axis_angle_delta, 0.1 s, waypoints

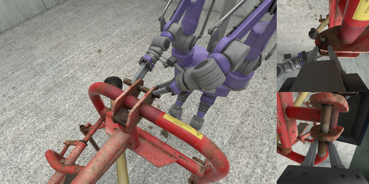R 433 -191 1069, 94 0 -35, 35 0 94, 29. L 431 -65 1111, 0 -67 -74, 100 0 0, 31. Camera 778 143 1622, -45 -42 -79, -59 80 -8

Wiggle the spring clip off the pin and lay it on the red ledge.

right position: 0.0 0.1 0.0; rotation: -0.34 0.84 0.42 0.2; gripper: 0.0
left position: -0.5 -0.1 1.5; rotation: -0.06 -1.00 0.07 1.3; gripper: 0.0
